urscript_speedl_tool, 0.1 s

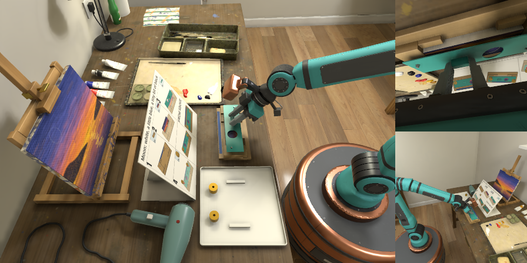R 102 706 621, -63 78 0, -1 -1 -100, 29. Base. Camera 763, -3 78 62, 100 4 0

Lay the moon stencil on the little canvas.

speedl(in_tool([0.002, 0.001, 0.003, 0.00, 0.00, 0.00]), a=5)
rq_move(214)
set_base([0.000, 0.000, 0.00])
